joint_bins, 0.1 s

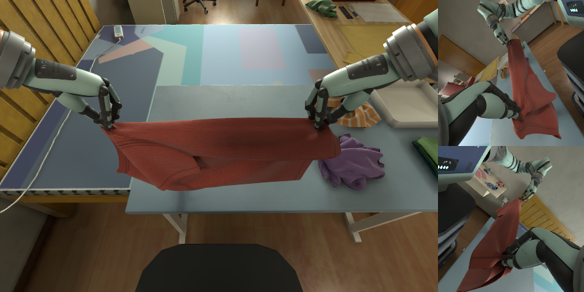R joints 58 78 -21 131 140 -90 18, 340 -170 1121, -1 0 -100, 21 98 0, 0, tips 11 33 106, 18 42 105, 4 42 106. L joints 52 84 -15 134 136 -86 25, 340 189 1120, 0 0 -100, -40 92 0, 0, tips 10 -36 105, 18 -39 105, 4 -44 107. Torso joints 257. Base. Head 0 50. Camera 125 0 1371, 55 0 -83, 0 -100 0

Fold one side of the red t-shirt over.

126 123 124 123 122 128 124 0 128 128 128 128 128 128 128 128 128 127 123 123 124 121 128 125 0 128 128 128 128 128 128 128 128 128 128 128 128 128 128 128
